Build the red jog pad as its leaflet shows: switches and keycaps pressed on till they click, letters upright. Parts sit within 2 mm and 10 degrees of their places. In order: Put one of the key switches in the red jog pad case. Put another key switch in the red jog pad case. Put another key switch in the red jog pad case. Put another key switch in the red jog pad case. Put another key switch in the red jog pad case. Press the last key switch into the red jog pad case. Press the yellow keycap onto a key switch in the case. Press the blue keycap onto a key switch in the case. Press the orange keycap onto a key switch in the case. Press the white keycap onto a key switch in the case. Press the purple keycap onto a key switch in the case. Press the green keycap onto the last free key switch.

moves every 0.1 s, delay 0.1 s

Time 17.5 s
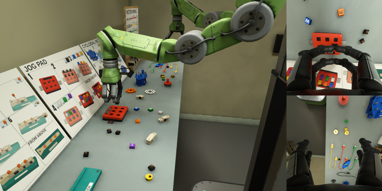C524 R553563584500600500400500507126t518426647i518574647m482574647r482426647e592522521 L471594446500600500483500401000t518509631i518492631m482494630r482506630e542533416

L501519497
L501519498
L501515499501500501500
L501510499
L501506498
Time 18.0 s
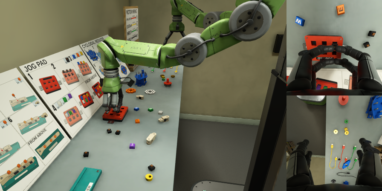C524 R553563584500600500400500507126t518426647i518574647m482574647r482426647e592522521 L471604445500600500482500402000t518509631i518492631m482494630r482506630e542535415

L501502499
L501500499
hold
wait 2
L501500499
L501502499
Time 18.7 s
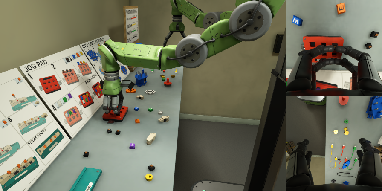C524 R553563584500600500400500507126t518426647i518574647m482574647r482426647e592522521 L471606445500600500482500402000t518509631i518492631m482494630r482506630e542536415

L501502499
L501502499
L501502499
hold
hold
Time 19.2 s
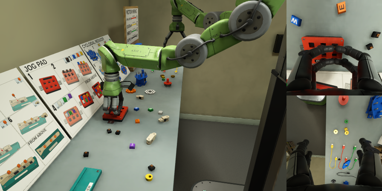C524 R553563584500600500400500507126t518426647i518574647m482574647r482426647e592522521 L471607445500600500482500402000t518509631i518492631m482494630r482506630e542536415

hold
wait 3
L501503499
L501506499
L501508499
L501511499
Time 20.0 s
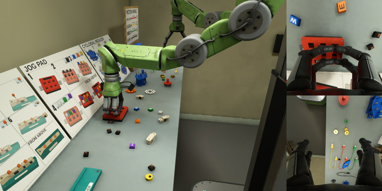C524 R553562584500600500400500507126t518426647i518574647m482574647r482426647e592522521 L471607445500600500482500402000t518509630i518492631m482494630r482506630e542536415

L501512499
L501512499
hold
hold
hold
L501504499
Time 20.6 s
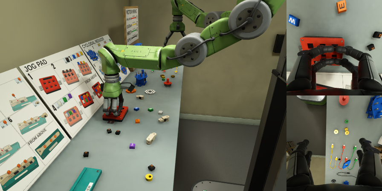C524 R553562583500600500400500507126t518426647i518574647m482574647r482426647e592522521 L471608445500600500482500402001t518509629i518492629m482494630r482506630e541535416

L501499499t500493498i500510496m500509495r500491495
L501499499t500498498i500504498m500503498r500497498
L501499499t500501499i500500499m500499500r500501500
Lt500502499i500499499
Lt500502500i500497500m500498500r500502500
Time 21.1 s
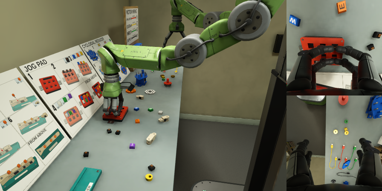C524 R552563584500600500400500507126t518426647i518574647m482574647r482426647e592522521 L471608445501600500482500402001t518509629i518492630m482494630r482506630e542536415

Lt500504500i500496500m500496500r500504500
Lt500504501i500495501m500493500r500507500
Li500496501
Lt500501501i500497501
hold
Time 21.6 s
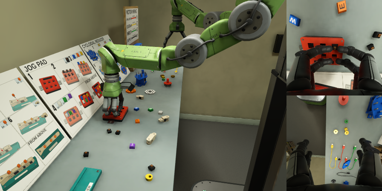C524 R553562584500600500400500507126t518426647i518574647m482574647r482426647e592522521 L471608445500600500482500402010t518514630i518488630m482488630r482513630e542536415

hold
Li500499500
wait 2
L501488499t500503500i500497500m500497500r500503500
L500476495499498500500
L494469478499489500500
L488470456500478500500
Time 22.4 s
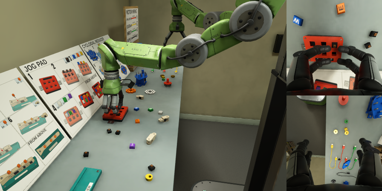C524 R553563584500600500400500507126t518426647i518574647m482574647r482426647e592522521 L471603444500600500483500401016t518516630i518484630m482484630r482516630e543535415

L483478440500468500500
L482488433500462500500
L483495432500459499500
L484497434500458500500
L484498434500458500500
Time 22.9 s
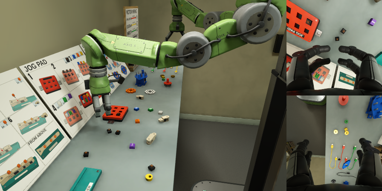C524 R553562583500600500400500507126t518426647i518574647m482574647r482426647e592522521 L463594416500600500538500408018t518517630i518483630m482483630r482517630e539532403

L486499434499460500500
L487499439499466500500
L489499447499474501500
L491499462499483501500
L495499475500490501500
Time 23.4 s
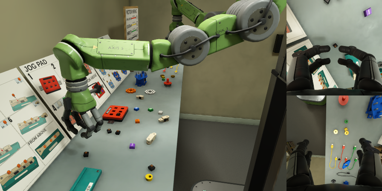C524 R553562583500600500400500507126t518426647i518574647m482574647r482426647e592522521 L455594384501600500586499449018t518517630i518483630m482483630r482517630e532527390

L498499489
L500499496
L501499500499500500500
hold
hold
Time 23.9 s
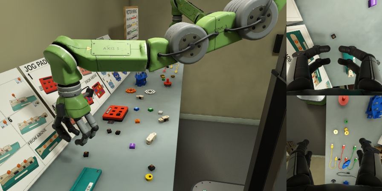C524 R553562583500600500400500507126t518426647i518574647m482574647r482426647e592522521 L454594377500600500591500458018t518517630i518483630m482483630r482517630e530525387

hold
hold
hold
L502499501
hold
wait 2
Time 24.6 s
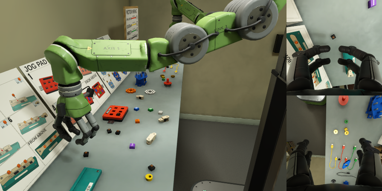C524 R553562583500600500400500507126t518426647i518574647m482574647r482426647e592522521 L454594378500600499591499458018t518517630i518483630m482483630r482517630e530525387

L502505501500494500500
L503512502500486500500
L505518504500475500500
L506521504500467501500
L507525504500468501500
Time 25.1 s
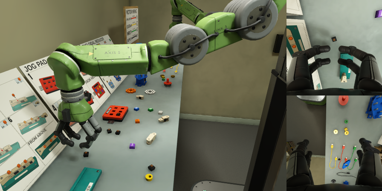C524 R553562583500600500400500507126t518426647i518574647m482574647r482426647e592522521 L455599379501600499598499482018t518517630i518483630m482483630r482517630e531526388

L506527504500474501500
L504524502500485501500
L502518500
L500509500
hold
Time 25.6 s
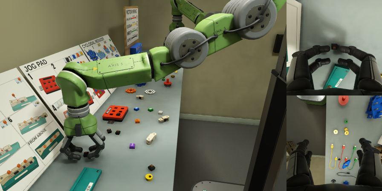C524 R553562583500600500400500507126t518426647i518574647m482574647r482426647e592522521 L457611380500600499599500513018t518517630i518483630m482483630r482517630e531528389

L501499500
hold
hold
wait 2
Lt500494500i500505500m500505500r500495500
hold
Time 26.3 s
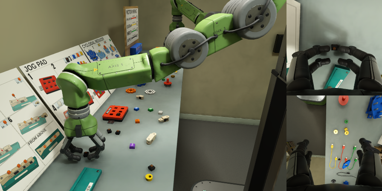C524 R553562583500600500400500507126t518426647i518574647m482574647r482426647e592522521 L456611380500600499599500513018t518517630i518483630m482483630r482517630e531528389

Li500505500
Lt500497500i500505500m500505500r500495500
Lt500497500i500505500m500505500r500495500
Li500505500m500505500r500495500
Lt500497500i500505500m500505500r500495500
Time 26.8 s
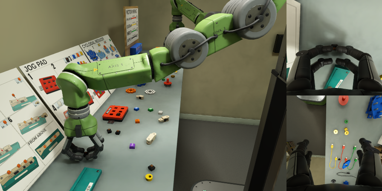C524 R553562583500600500400500507126t518426647i518574647m482574647r482426647e592522521 L456611380500600499599500513005t518510630i518490631m482490631r482511631e531528389

Lt500496500i500505500m500505500r500495500
Lt500501500i500501500m500501500r500499500
Lt500498498i500506496m500504497r500496497
Lt500495495i500510492m500509493r500491493
Lt500492494i500512491m500511492r500489492
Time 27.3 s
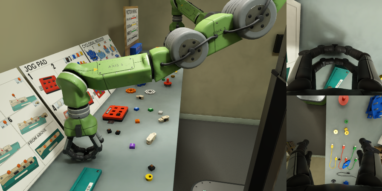C524 R553562583500600500400500507126t518426647i518574647m482574647r482426647e592522521 L456611381500600499599500513001t519509631i518493631m482493631r482507631e531528389

Lt500492495i500512492
L501493499t500491495i500513492m500511494r500489494
L501483499
L503472507500507499500
L505463521500518499500
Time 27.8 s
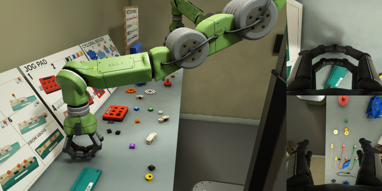C524 R553562583500600500400500507126t518426647i518574647m482574647r482426647e592522521 L456608380499600499599501512000t519509631i518493631m482494630r482506630e532528389

L507465536500528500500
L509475546500535500500
L511487550500539499500
L510493549501540499500
L509497547501540499500
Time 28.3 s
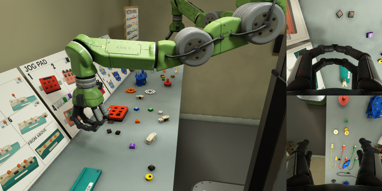C524 R553562583500600500400500507126t518426647i518574647m482574647r482426647e592522521 L460595398499600499593501464000t519509631i518493631m482494630r482506630e537529397

L509498546500540499500
L510499547500540499500
L511499548501540499500
L513499550501540500500
L514499552501539500500
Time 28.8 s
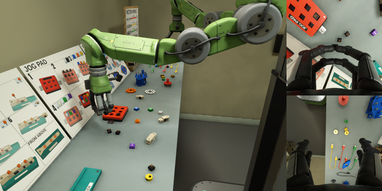C524 R553562583500600500400500507126t518426647i518574647m482574647r482426647e592522521 L464594423500600500546499411000t519509631i518493631m482494630r482506630e539530407

L515500552500536500500
L514499549500531500500
L513499541501523500500
L509499529501514500500
L506499516501507500500
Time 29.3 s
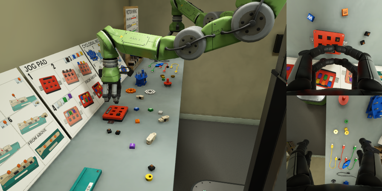C524 R553563584500600500400500507126t518426647i518574647m482574647r482426647e592522521 L471594449500600499489499401000t519509631i518493631m482494630r482506630e541530417

hold
hold
hold
hold
hold
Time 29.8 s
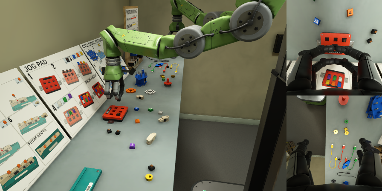C524 R553562583500600500400500507126t518426647i518574647m482574647r482426647e592522521 L472594453500600500483500402000t519509631i518493631m482494630r482506630e542529419

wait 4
L501499498
hold
hold
hold
L501502498500501500500
L502505497
L503509497500501500500
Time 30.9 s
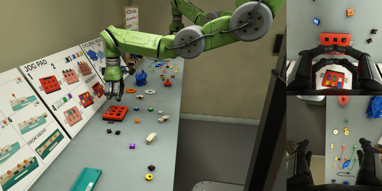C524 R553563584500600500400500507126t518426647i518574647m482574647r482426647e592522521 L472594453500600500482500402000t519509631i518493631m482494630r482506630e542530419

L504511497
L503514497
L502516498
L502515499
L501513499
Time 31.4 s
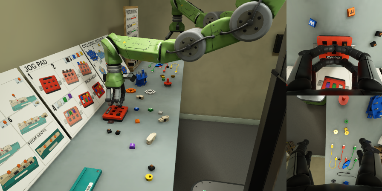C524 R553563584500600500400500507126t518426647i518574647m482574647r482426647e592522521 L473601452500600500481500402000t519509631i518493631m482494630r482506630e542532419

L501510499
L501506498
L501502499
L501500499
hold
hold
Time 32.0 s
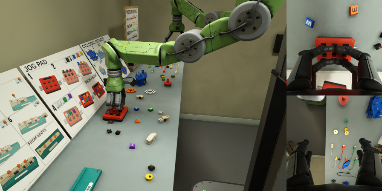C524 R553563584500600500400500507126t518426647i518574647m482574647r482426647e592522521 L473605452500600500481500402000t519509631i518493631m482494630r482506630e542533419

hold
L501500499t500492495i500514490m500511493r500489493
hold
L501501499
L500501499
L501502499
L501502499
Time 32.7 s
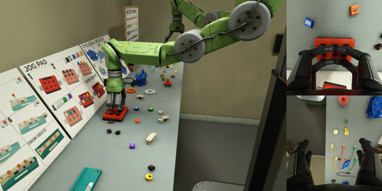C524 R553563584500600500400500507126t518426647i518574647m482574647r482426647e592522521 L473606452500600500481500402000t519509631i518493631m482494630r482506630e542533419

L501502499
L501501499
hold
hold
hold
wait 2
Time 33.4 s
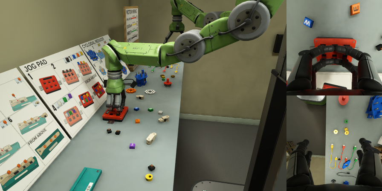C524 R553563584500600500400500507126t518426647i518574647m482574647r482426647e592522521 L473607452500600500481500402000t519509631i518493631m482494630r482506630e542533419

L501503499
L501506499
L501508499
L501511499
L501512498
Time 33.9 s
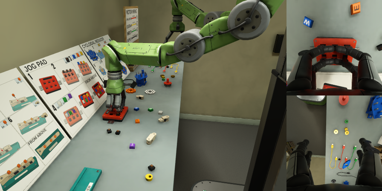C524 R553562583500600500400500507126t518426647i518574647m482574647r482426647e592522521 L473608452500600500481500402001t519509630i518493630m482494630r482506630e541532419

L501512498
Li500513494
hold
hold
L502504499
L502499499t500494498i500510496m500508495r500491495
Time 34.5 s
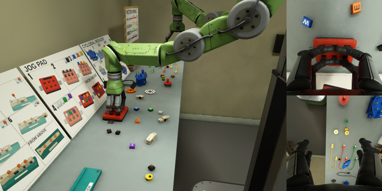C524 R553562583500600500400500507126t518426647i518574647m482574647r482426647e592522521 L473608452500600500481500402001t519509628i518492629m482494630r482506630e541532419

L501499499t500498498i500504498m500503498r500497498
Lt500501499i500499499m500499500r500501500
L502499499t500502499i500498499
Li500497500m500498500r500502500
Lt500505500i500495500m500494500r500506500
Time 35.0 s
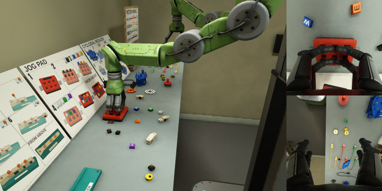C524 R553563584500600500400500507126t518426647i518574647m482574647r482426647e592522521 L473608452500600500481500402002t519510629i518492629m482493630r482507630e542533419

Lt500503501i500495501m500493500r500507500
hold
Lt500501501i500497501
hold
hold
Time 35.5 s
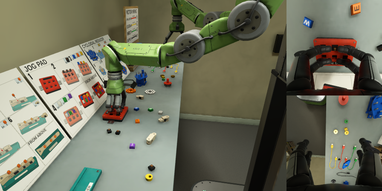C524 R553563584500600500400500507126t518426647i518574647m482574647r482426647e592522521 L473608452500600500481500402012t519514630i518486630m482486630r482514630e542533419

hold
L500489498t500503500i500497500m500497500r500503500
L501478495500499500500
L507470480500494500500
L514470462500487500500
L519478446500480500500
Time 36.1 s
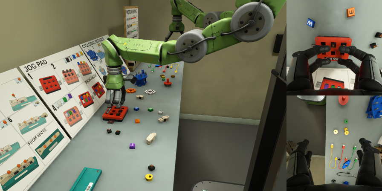C524 R553563584500600500400500507126t518426647i518574647m482574647r482426647e592522521 L474601450500600500485500401018t519517630i518483630m482483630r482517630e544533417

L521488437500476499500t500500501
L523496433500472498500
L524498432500469499500
L524500432499467499500
L525501433499467499500e527506479
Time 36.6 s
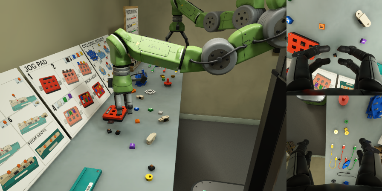C524 R553562583500600500400500507126t518426647i518574647m482574647r482426647e592522521 L484594419499600501528501404019t519517631i518483630m482483630r482517630e560538402

L525501433499467499500e525506482
L526501433500468499500e523505485
L526500434500470499500
L526501436499473499500
L523501443499478499500
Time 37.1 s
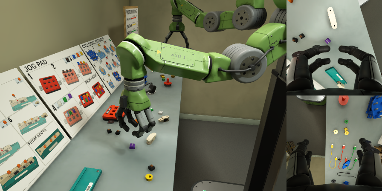C524 R553562583500600500400500507126t518426647i518574647m482574647r482426647e592522521 L497594385499600501575501434019t519517631i518483630m482483630r482517630e573540393

L519500452499483499500
L515500465499489499500
L510500476499494500500
L505500488499497500500
hold
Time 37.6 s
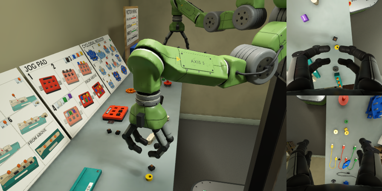C524 R553562583500600500400500507126t518426647i518574647m482574647r482426647e592522521 L506594364500600501590501456019t519517631i518483630m482483630r482517630e577540390

L501500499
hold
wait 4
L501500500
L501500501
hold
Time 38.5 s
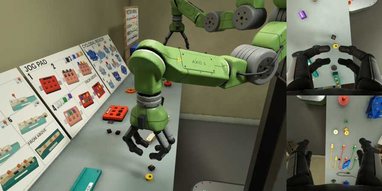C524 R553562583500600500400500507126t518426647i518574647m482574647r482426647e592522521 L506594363500600500590500457019t519517631i518483630m482483630r482517630e578540390

hold
hold
L500502500500506500500
L499504501500514500500
L497506503500525500500
L496507505500533500500
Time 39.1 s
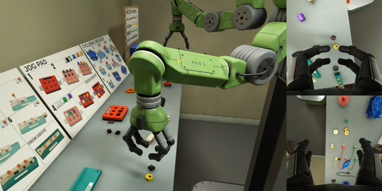C524 R553562583500600500400500507126t518426647i518574647m482574647r482426647e592522521 L506595363500600500586500449019t519517631i518483630m482483630r482517630e577541390

L497508506500537501500
L498507506500539501500
L498506506500539500500
L499506507500539500500
L500507507500539500500
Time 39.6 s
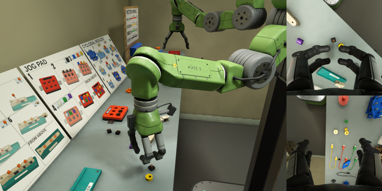C524 R553562583500600500400500507126t518426647i518574647m482574647r482426647e592522521 L504599367500600500538500407019t519517631i518483630m482483630r482517630e577544390

L500506507500540500500
L501506506500540500500
Re500499500 L503507507500539500500e503510502
L503507507500539501500
L503508506500538500500
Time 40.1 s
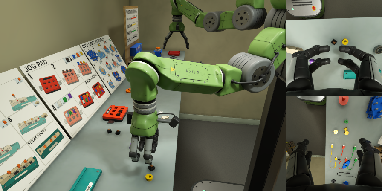C524 R553562583500600500400500507126t518426647i518574647m482574647r482426647e592521521 L504602370500600500469500405019t519517631i518483630m482483630r482517630e577547391

L504510504500532500500
L504514503501525500500
L503517502501514500500
L501516500
L500510500
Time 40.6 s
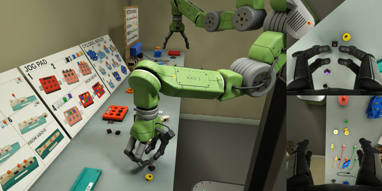C524 R553562583500600500400500507126t518426647i518574647m482574647r482426647e592521521 L505609373500600500427501432019t519517631i518483630m482483630r482517630e579550392

L501503500500500501500
hold
hold
hold
L500500499
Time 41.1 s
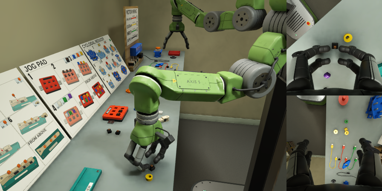C524 R553562583500600500400500507126t518426647i518574647m482574647r482426647e592521521 L505611373500600500426500433019t519517631i518483630m482483630r482517630e580551392

hold
hold
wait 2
L501499498t500497500i500502500m500502500r500497500
Lt500495500i500505500m500505500r500495500
Lt500495500
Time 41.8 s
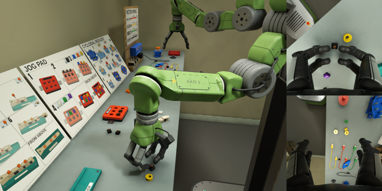C524 R553562583500600500400500507126t518426647i518574647m482574647r482426647e592521521 L505611373500600500426500433018t519517631i518483630m482483630r482517630e580551392

Lt500496500i500505500m500505500r500495500
Lt500497500i500505500m500505500r500495500
Lt500497500i500505500m500505500r500495500
Lt500497500i500505500m500505500r500495500
Lt500496500i500505500m500505500r500495500
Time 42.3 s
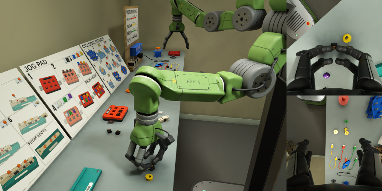C524 R553562583500600500400500507126t518426647i518574647m482574647r482426647e592521521 L505611372500600500426500432004t519510631i518490630m482490630r482510631e579551392

Lt500496500i500504500m500504500r500496500
Lt500499499i500502499m500502499r500498499
Lt500496496i500507495m500506495r500494495
Lt500493494i500512492m500510492r500490492
Lt500492494i500512491m500511492r500489492
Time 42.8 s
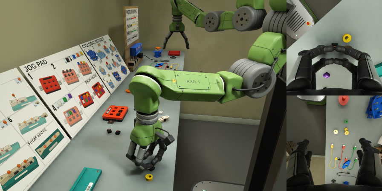C524 R553562583500600500400500507126t518426647i518574647m482574647r482426647e592521521 L505611372500600500426500433000t519509631i518492631m482494631r482506631e579551392

L501498499t500491494i500513492m500511493r500488493
L501489500
L500478502500501500500
L495467515500505500500
L491462530500509499500
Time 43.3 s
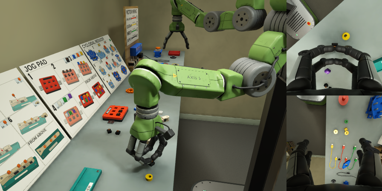C524 R553562583500600500400500507126t518426647i518574647m482574647r482426647e592521521 L505605373500600500426500433000t519509631i518492631m482494630r482506630e580550392

L486470546500514499500
L482481557500517500500
L480491562500520500500
L480495563501521500500
L481499563501522499500
